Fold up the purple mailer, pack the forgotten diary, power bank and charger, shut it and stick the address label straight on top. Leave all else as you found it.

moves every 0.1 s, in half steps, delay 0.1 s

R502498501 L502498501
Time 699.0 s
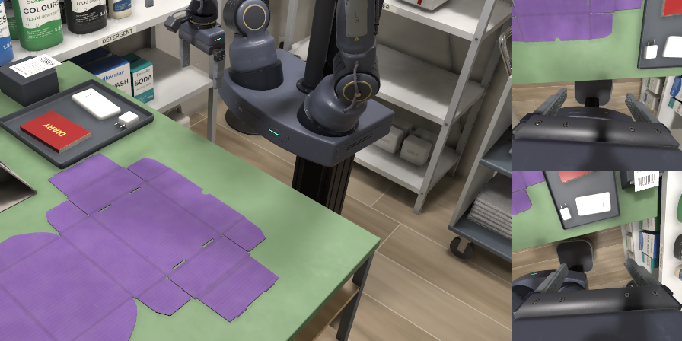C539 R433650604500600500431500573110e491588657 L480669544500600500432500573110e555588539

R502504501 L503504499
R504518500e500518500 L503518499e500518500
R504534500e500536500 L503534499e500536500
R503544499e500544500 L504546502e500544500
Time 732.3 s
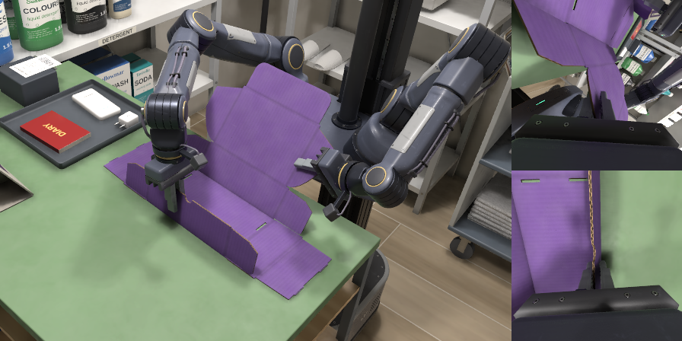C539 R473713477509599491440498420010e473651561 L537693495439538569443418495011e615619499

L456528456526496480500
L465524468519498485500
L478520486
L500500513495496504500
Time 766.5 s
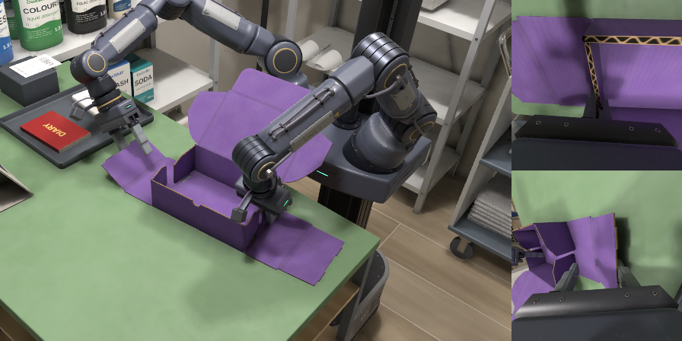C539 R447711518551579466434561544066e456647604 L524718479521593529418500557003e570629501

R502500501500500500460
R502498501500500500460
R503498499500500500460
R503498499500500500467
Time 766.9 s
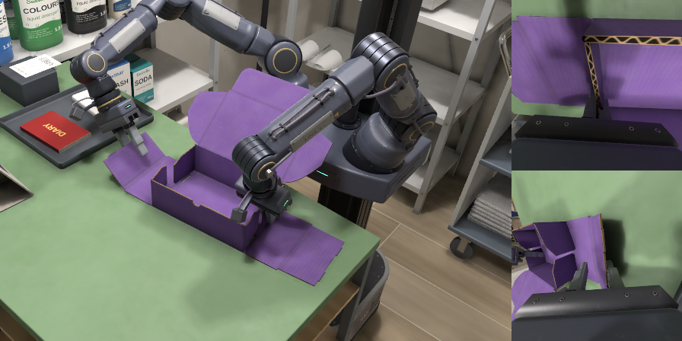C539 R447711518551579466434562543025e455647604 L524718479521593529418500557003e570629501

hold
hold
R501496498503500504500
R498480487510496512500
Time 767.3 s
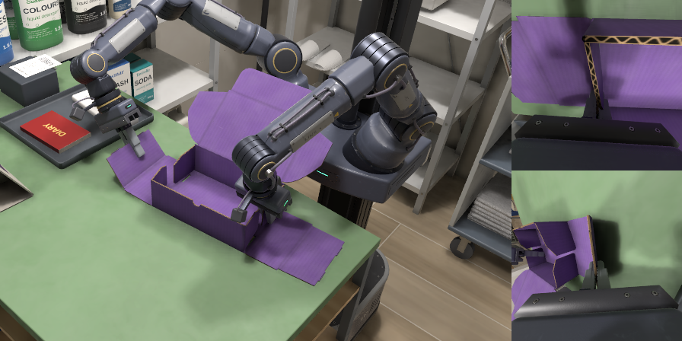C539 R447711518551579466434562543003e455647604 L524718479521593529418500557003e570629501

R497462476517494523500
R506454476521496529500
R518450483521500529500
R529450484519502528500
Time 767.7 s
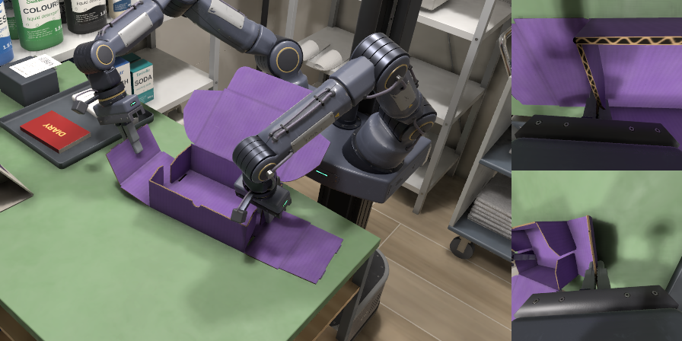C539 R446705514540589476424547545003e460642597 L523718479519593531417498556003e570629501

R534454482519502528500
R539460478518502526500
R544464473519502524500
R545470474518502526500
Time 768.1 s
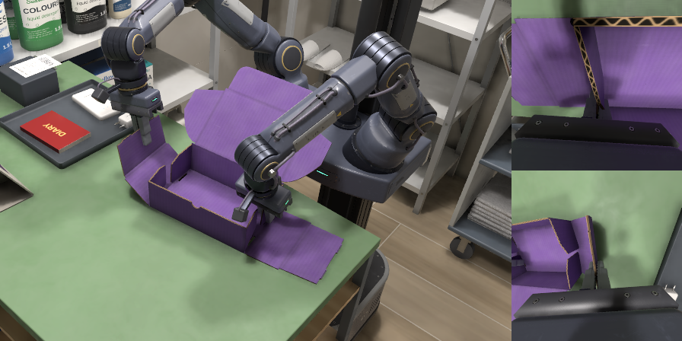C539 R453695510515598490415518550003e469632591 L523718479518594530417498556003e571628501

R545474474519502528500
R548480474519502528500
R552484471521502529500
R552492471521504529500
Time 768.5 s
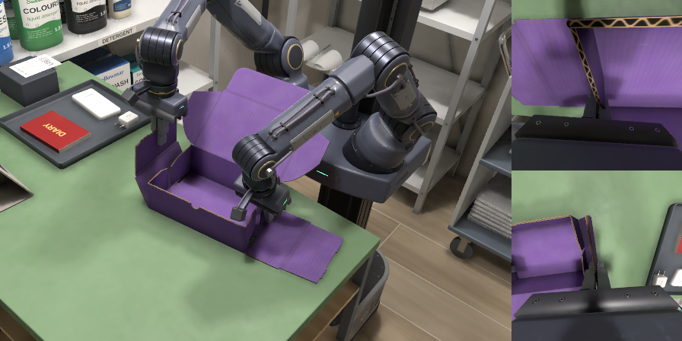C539 R462690505493600503414493551003e478627582 L523718479519594529417499556003e570629501

R546496473518504526500
R530500482512504516500
R513500493
hold
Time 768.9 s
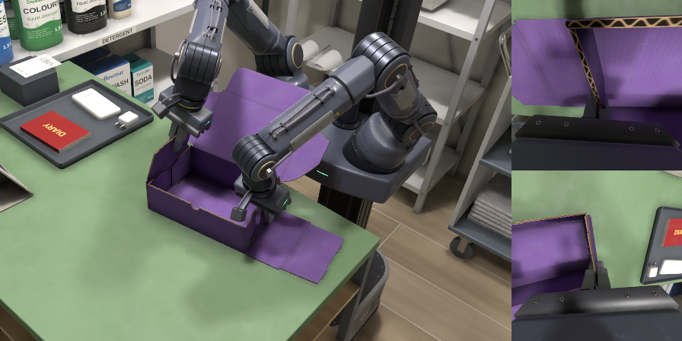C539 R469689501477596513417474549003e486626571 L523718479519594529417499556003e570629501

hold
R502498501500500500500
hold
hold
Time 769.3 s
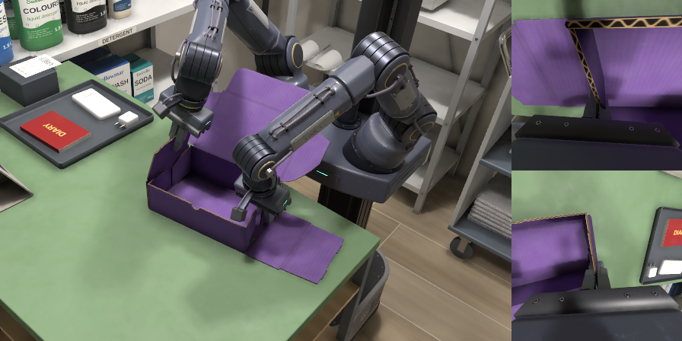C539 R469689501477596513417473548003e486626571 L523718479519594529418499557003e570629501

hold
R501500498500502500540
R501500498500502500540
R504500497498504499540
R503500499498504499538
hold
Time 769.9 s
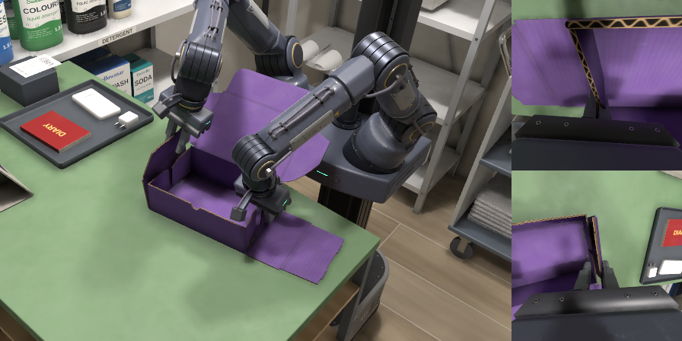C539 R469689500477596513417474550028e486626571 L523718479520594529418500557003e570629501

hold
hold
R480490503497498489500
R447480506492492477500
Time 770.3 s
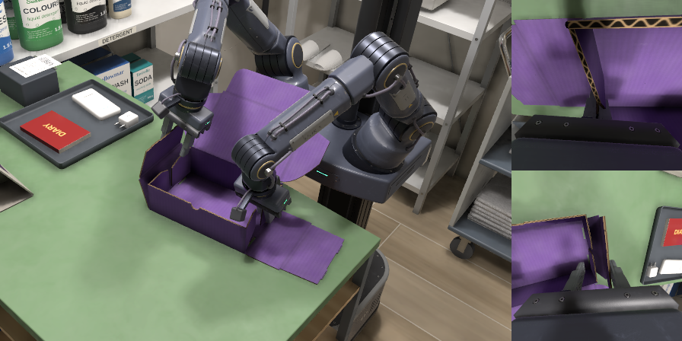C539 R469689501478597512417475550044e486626571 L523718479520594529418500557003e570629501

R425476517486492472500
R424476528484496471500
R428478534484498471500
R428482537484498471500
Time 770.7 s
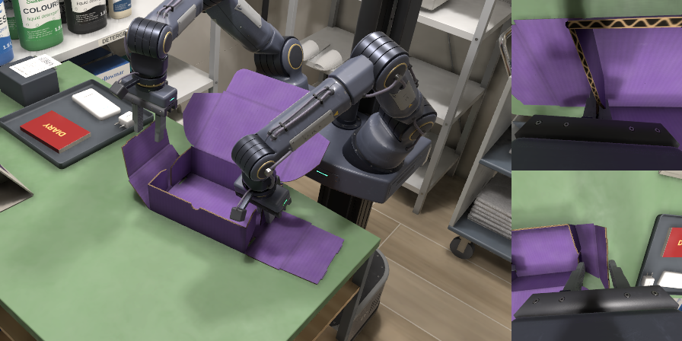C539 R453684505498600501412498548044e478629578 L523718479520594529418500557003e570629501

R429494539484500471500
R432508539484500471500
R436528536485500469500
R449548527486500472500
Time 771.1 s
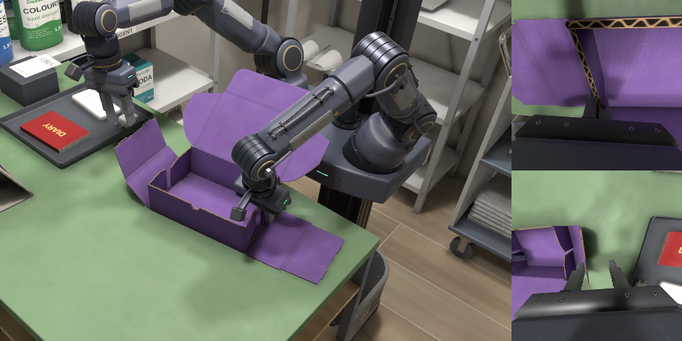C539 R437685513521597489414524546044e469635585 L523718479520594529418500557003e570629501

R471568516486500475500
R498582504487500477500e460552520
R534572484492500482500
R563552468493500487500
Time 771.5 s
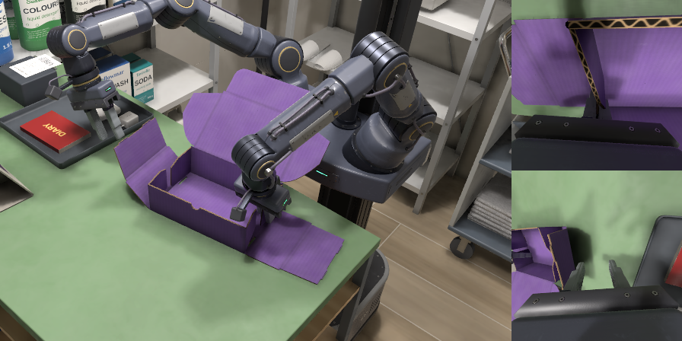C539 R433700516539590480421544542044e459646589 L523718479520594529418500557003e570629501

R570516467499500488500
R559488479504502484500
R552470483507502483500
R555464482508502484500
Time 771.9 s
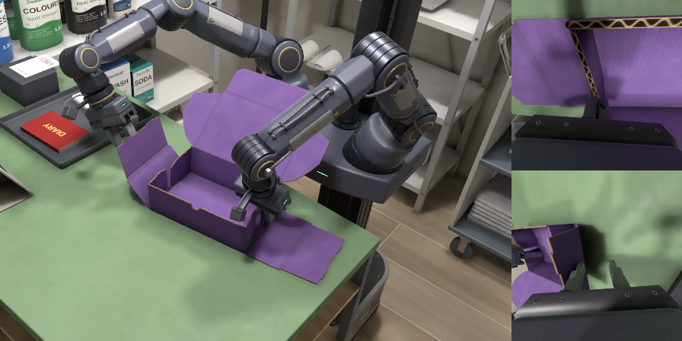C539 R445703510547586479425551542044e459647589 L523718479520594529418500557003e570629501

R560464480512500486500
R562468481513500489500
R560478480515500492500
R560484480517498498500
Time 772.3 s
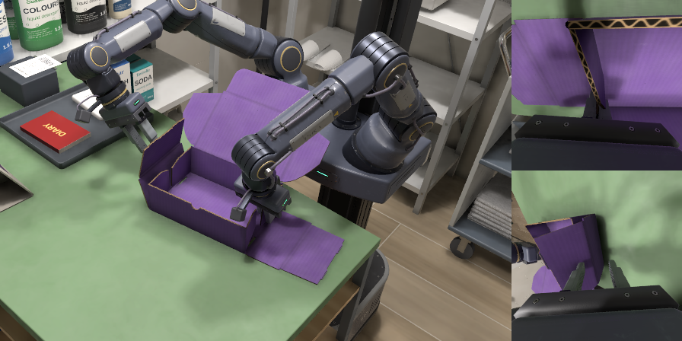C539 R458696505556582486432555548044e461646583 L523718479520594529418500557003e570629501

R555496482520496504500
R549504485522494510500
R539516487526492516500
R532522492526490519500
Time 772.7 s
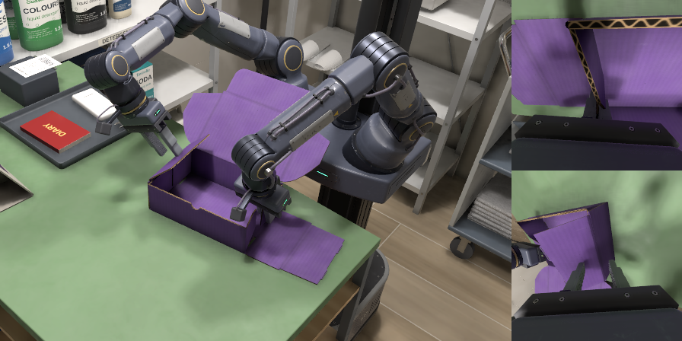C539 R468695502553585502428544554044e467644575 L523718479520594529418500557003e570629501

R523524494525490518500
R512522499518492517500
R506522501515492515500
R504522502513492514500
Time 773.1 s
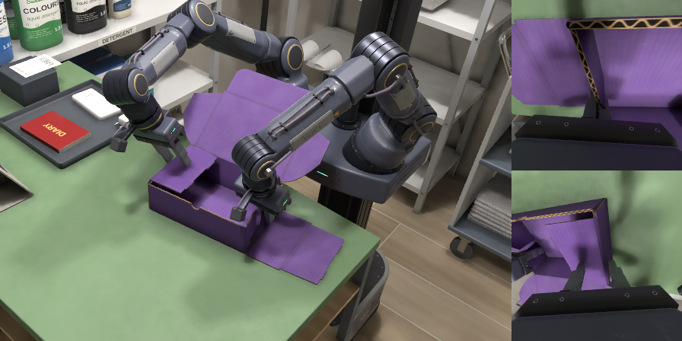C539 R472699500542589517421527555044e473646565 L523718479520594529418500557003e570629501

R503528499513490518500
R501534498515488524500
R501528498512490520500
R500514500
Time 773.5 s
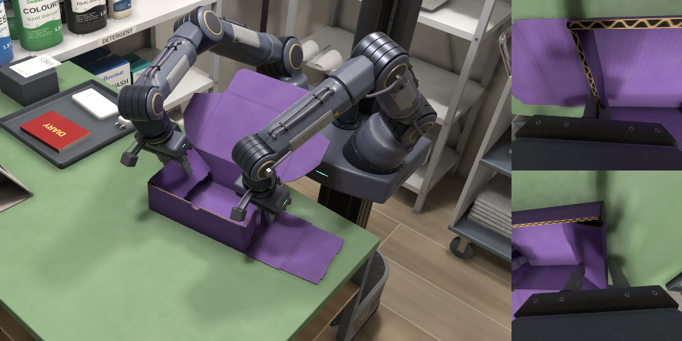C539 R472706500527591531414508550045e477647558 L523718479520594529418500557003e570629501

R499504502501498503497
R499500502499500502509
R502500501
hold
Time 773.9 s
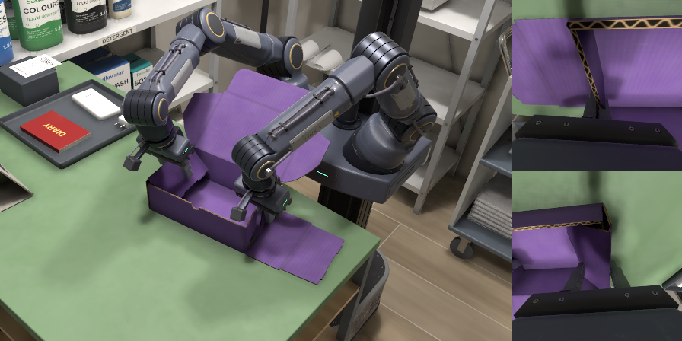C539 R472706500524592532413505549043e479647557 L523718479520594529418500557003e570629501

hold
hold
R495528504503498504490e492514498
R489552508504494509500e489520494
R485544510
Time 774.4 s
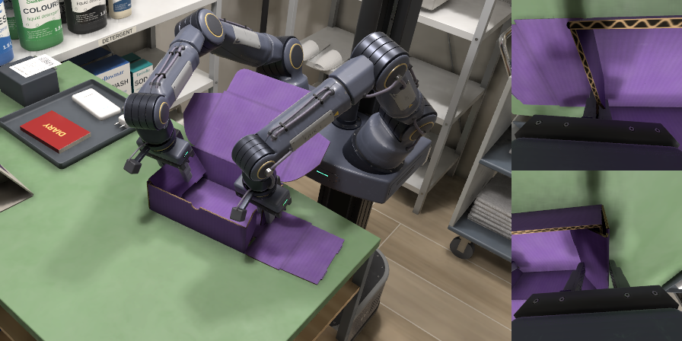C539 R471710500522592533413503548044e478648557 L523718479520594529418500557003e570629501

R489518508
R490504506501500503464
hold
R493498505
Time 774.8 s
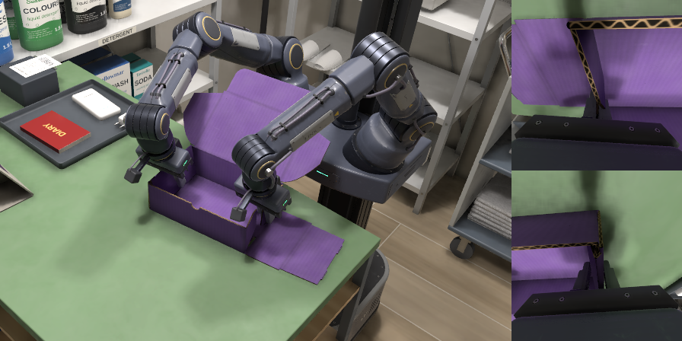C539 R470715501519592534411501547019e477650557 L523718479520594529418500557003e570629501

hold
hold
hold
hold
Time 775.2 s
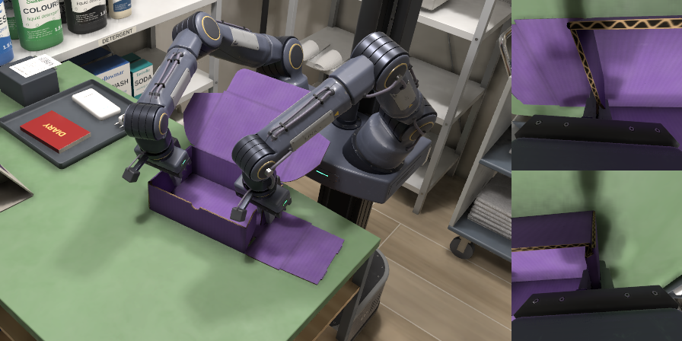C539 R469715502519592534412501547010e477650557 L523718479520594529418500557003e570629501

hold
hold
R503496499
hold
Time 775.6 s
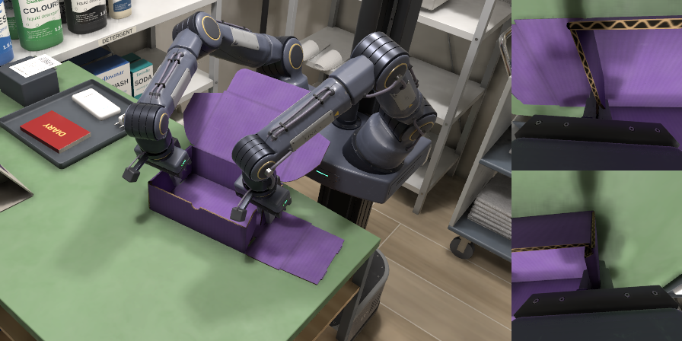C539 R469715502518592535412500547009e477650557 L523718479520594529418500557003e570629501

hold
hold
hold
R503508499498500499507 L509506505505500496540
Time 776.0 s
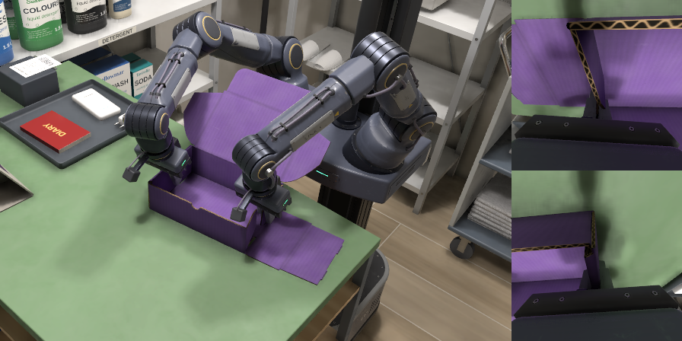C539 R469714502518592535412500547009e477650557 L523718479520594529418500557003e570629501

R503518499 L509498505505500496540
R502524501 L508496506505500496540
R502534501 L507498504505500496540
R502536501500500500507 L505500503506502497540
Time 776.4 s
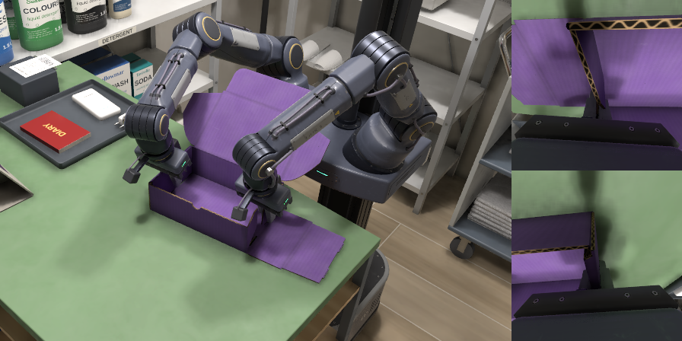C539 R469716501518593533412501547010e477650557 L524718479520594529417500557005e570628502

R503536504 L502500501505502498540
L502502501503500499534
R505530507
hold
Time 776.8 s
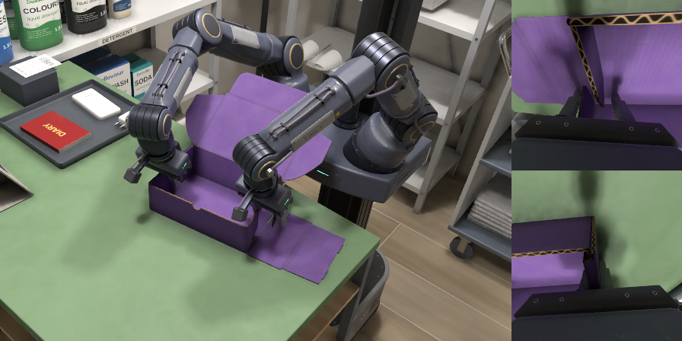C539 R469717501516594530412500547010e476649558 L524717480521593530418500557060e570629501

hold
hold
R506530510511502492500
R506534510
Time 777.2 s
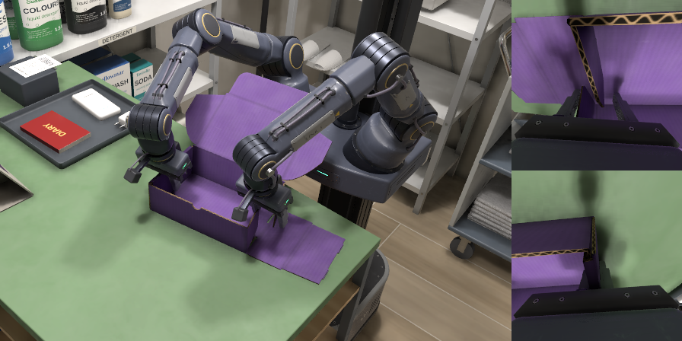C539 R469718500516594530411500546010e476649558 L524717480521593530418500557060e570629501

hold
R506534510
L500502500
hold
hold
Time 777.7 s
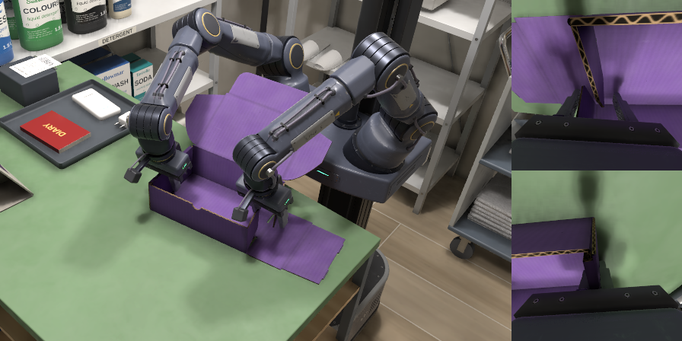C539 R469718500515595529411500547010e476649559 L524717480521593530418500557060e570629501

L500502500501500498500
hold
hold
hold
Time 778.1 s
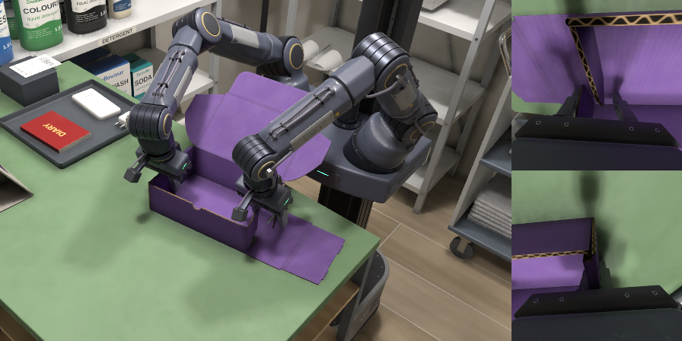C539 R469718500516595528412500547010e476649559 L524718480521593530418500557060e570629501

R506524510513500493490 L502464488492490507506
R504518509510500494500 L505426473482480517500
R503510506507500495500 L511408463479482523500
R503504506506500497500 L515414456478488524500
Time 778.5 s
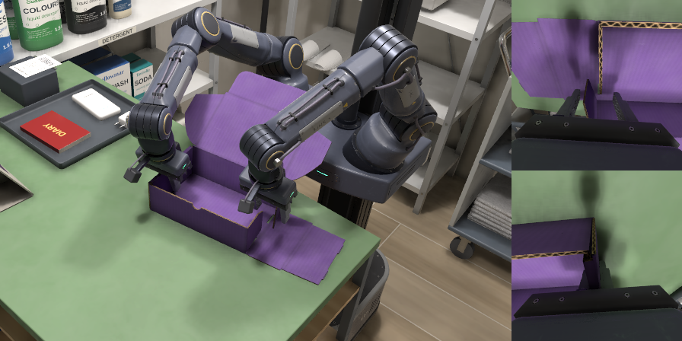C539 R469718500516595528412501547009e476648559 L524710476514596525414499551060e576624504

R503502506 L528426447476494524500
L551446443478498520500
L571484443482500513500
L582524448487500507500
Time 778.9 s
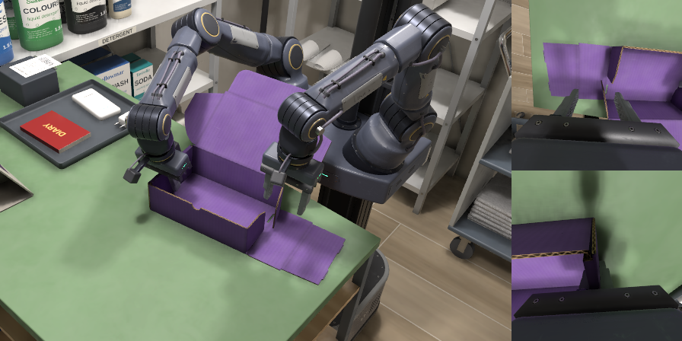C539 R469718500516594529412500547009e476648559 L531694465496599510412492547066e591615509

L577556457494500503500
L568574466
L549582476
L533582486
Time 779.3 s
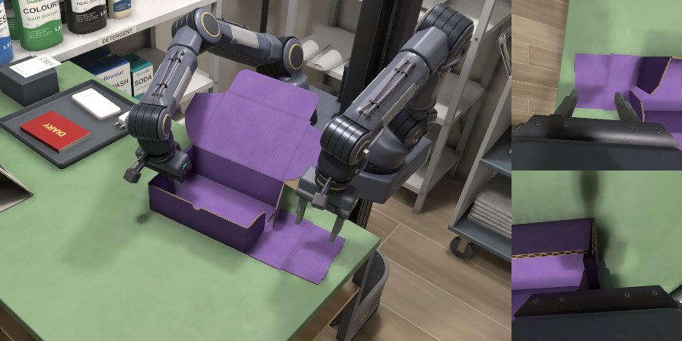C539 R469718500516594529412500547009e476648559 L547704455492600504412491547066e599614507

L516568495
L504550500
L498526504
L493508505
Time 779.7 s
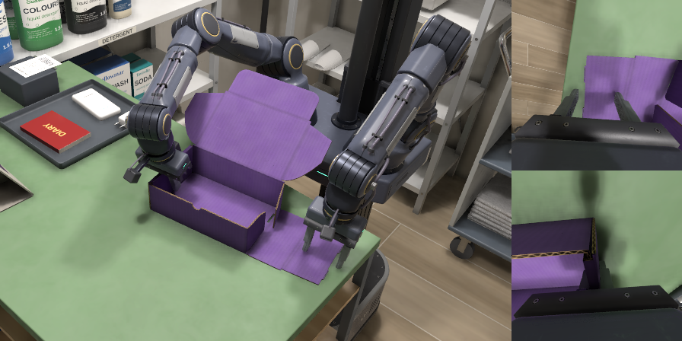C539 R469718500516594529412500547009e476648559 L551719453492600504412491547066e597618502

L482508513
L470508518
L470508518
L479504514
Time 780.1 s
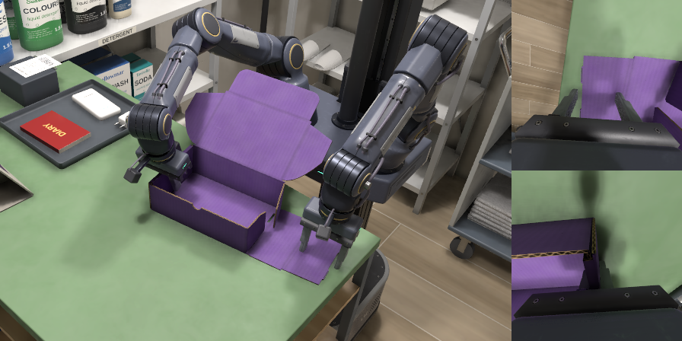C539 R469718500516594529412500547009e476648559 L550719454494600503412494547069e595618502

L487494511
L488482510
L488468510
L485462510502500508500
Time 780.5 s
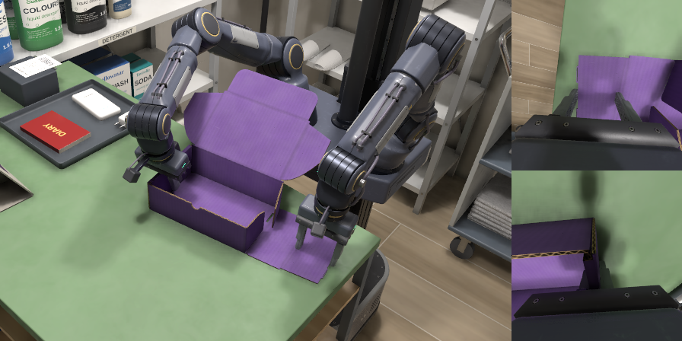C539 R468718501516594529412500547009e476648559 L548718455494600503412493547069e595617503

L479458514505500512500
L473454517508502515500
L466452521508502518500
L461456522510500519507
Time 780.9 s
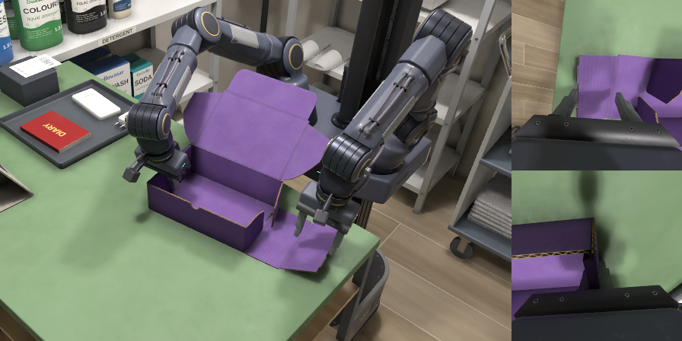C539 R468718501515594529412500547009e476648559 L546711456490599505412489547069e599615505

L455464526513500523500
L464478521512500524500
L491494509514500525500
L516512495514500528500
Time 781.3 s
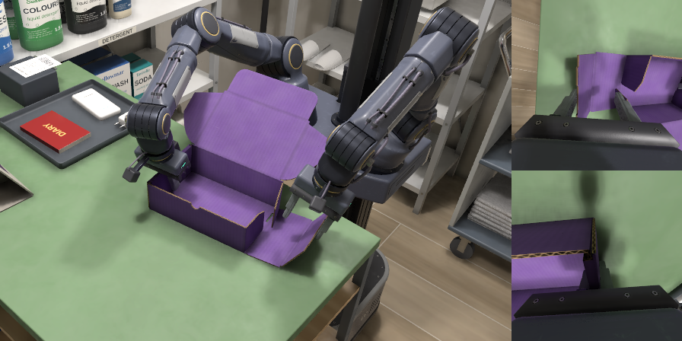C539 R468718501516594529412500547009e476648559 L538702460475596513415472545067e602615505

L527524487516500529500
L527526487514500528500
L521532491514500528500
L517534493514500525500
